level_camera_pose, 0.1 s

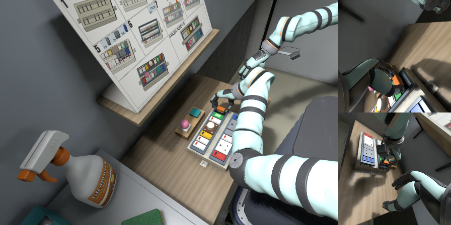R 260 549 567, 0 100 0, -98 0 -19, 43, tips 13 11 104, 18 68 105, 4 67 105. L 132 606 466, -12 98 -14, 82 1 -57, 25, tips 13 -21 104, 17 -59 105, 4 -59 105. Base. Camera 671, -11 79 61, 99 14 0
R565637392500600500402500481043t500500500i500500500m500500500 L533652366488598486582501443025t500500500i500500500m500500500 B500500500

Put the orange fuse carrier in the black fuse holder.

R565637392500600500402500481044i500499500 L533654366488598485582501443010t506459480i500527489m500515494
